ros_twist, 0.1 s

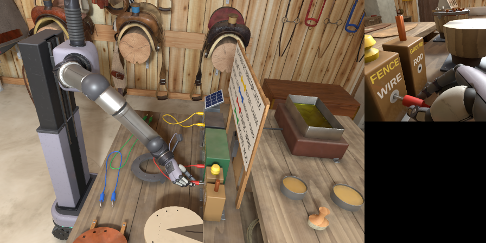R 608 -446 63, 81 3 -59, 6 -100 3, 4, tips 14 27 104, 13 50 105, 5 38 53, -9 36 47. Base. Camera 563 -1122 759, -1 84 -54, 100 6 7

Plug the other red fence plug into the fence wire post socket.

twist: {linear: {x: 0.017, y: 0.010, z: -0.006}, angular: {x: 0.00, y: 0.00, z: 0.00}}
gripper: {position: 0.000}
thumb: {thumb_x: 0.010, thumb_y: 0.070, thumb_z: -0.030}
index: {index_x: 0.010, index_y: -0.068, index_z: -0.033}
middle: {middle_x: 0.000, middle_y: 0.000, middle_z: 0.000}
ring: {ring_x: 0.000, ring_y: 0.000, ring_z: 0.000}
cmd_vel: {linear: {x: 0.000, y: 0.000}, angular: {z: 0.00}}
